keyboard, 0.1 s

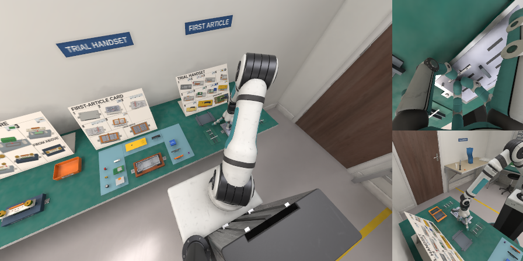R 241 800 611, 5 100 0, 29 -2 -96, 12, tips 0 -14 133, 113 -36 129, 8 12 133, -8 11 133, -110 -35 132. Base. Camera 817, 0 82 57, 100 0 0

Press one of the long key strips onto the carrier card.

> d1 w1 k1 q1 x1
